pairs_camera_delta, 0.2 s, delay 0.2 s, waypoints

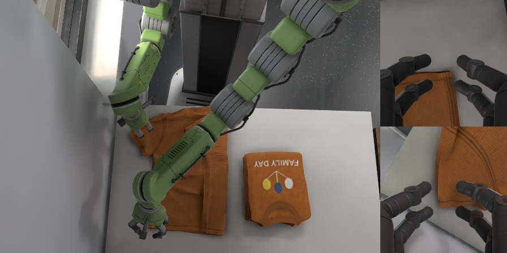R -175 -9 1170, 0 24 97, 61 77 -20, 29, tips 19 -22 146, 18 23 146, -18 23 146, -18 -23 146. L -129 322 1081, -10 66 74, -98 -20 4, 31, tips 19 23 146, 18 -23 146, -18 -22 146, -18 23 146. Base. Camera 1203, 0 -25 -97

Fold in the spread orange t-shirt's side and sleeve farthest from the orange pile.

R: position x=-4 y=+8 z=+33 rotation rx=-0.1 ry=+0.1 rz=-0.6 grip=-1 thumb thumb_x=+0 thumb_y=+0 thumb_z=+0 index index_x=+0 index_y=-1 index_z=+0 middle middle_x=+0 middle_y=-1 middle_z=+0 ring ring_x=+0 ring_y=+0 ring_z=+0 | L: position x=-4 y=+6 z=+33 rotation rx=+0.5 ry=+0.1 rz=-1.8 grip=-3 thumb thumb_x=+0 thumb_y=-1 thumb_z=+0 index index_x=+0 index_y=+1 index_z=+1 middle middle_x=+0 middle_y=-1 middle_z=+1 ring ring_x=+0 ring_y=+0 ring_z=+1 | base forward=+0 left=+0 turn_left=+0.1
